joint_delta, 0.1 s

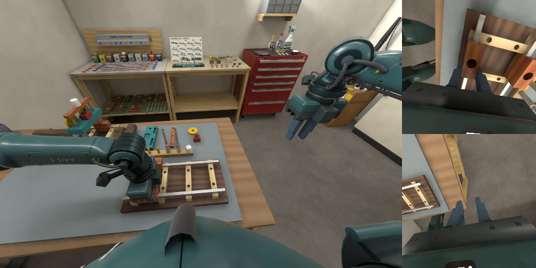R joints 109 72 -93 117 -78 100 -134, 378 -322 237, 0 0 -100, -2 -100 0, 30. L joints 87 42 -100 130 -100 82 -2, 317 127 81, 0 0 -100, 100 -1 0, 29. Torso joints 437. Base. Camera 112 -8 511, 73 -7 -67, -10 -100 0

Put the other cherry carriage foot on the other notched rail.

R500500500499500500500500 L499500499500499499500510 B500500500
